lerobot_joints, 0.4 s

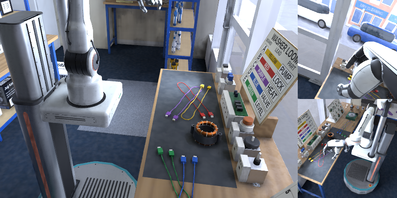R joints -86 2 99 -79 81 87, 283 556 1270, 26 29 -92, 97 -3 26, 38, tips 22 23 177, 22 104 178, 9 62 105, -14 57 94, -30 56 85. Torso joints 573. Base. Camera 433 -894 1555, -9 85 -52, 99 12 3
{"j1.pos": -86.3, "j2.pos": 2.5, "j3.pos": 99.2, "j4.pos": -79.3, "j5.pos": 80.5, "j6.pos": 86.8, "grip.pos": 28, "thumb_x.pos": 21.6, "thumb_y.pos": 23.4, "thumb_z.pos": 176.6, "index_x.pos": 22.0, "index_y.pos": 103.7, "index_z.pos": 178.0, "middle_x.pos": 8.6, "middle_y.pos": 61.8, "middle_z.pos": 105.2, "ring_x.pos": -13.9, "ring_y.pos": 56.9, "ring_z.pos": 94.1, "little_x.pos": -30.2, "little_y.pos": 55.5, "little_z.pos": 84.7, "t1.pos": 573.5, "forward.pos": 0.0, "left.pos": 0.0, "turn_left.pos": 0.0}

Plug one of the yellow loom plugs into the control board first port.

{"j1.pos": -78.3, "j2.pos": 4.0, "j3.pos": 100.9, "j4.pos": -78.9, "j5.pos": 58.7, "j6.pos": 81.9, "grip.pos": 17, "thumb_x.pos": 22.1, "thumb_y.pos": 33.7, "thumb_z.pos": 176.1, "index_x.pos": 22.4, "index_y.pos": 95.4, "index_z.pos": 177.0, "middle_x.pos": 8.6, "middle_y.pos": 61.8, "middle_z.pos": 103.7, "ring_x.pos": -13.9, "ring_y.pos": 57.4, "ring_z.pos": 92.6, "little_x.pos": -30.0, "little_y.pos": 55.6, "little_z.pos": 83.6, "t1.pos": 573.5, "forward.pos": 0.0, "left.pos": 0.1, "turn_left.pos": 0.0}
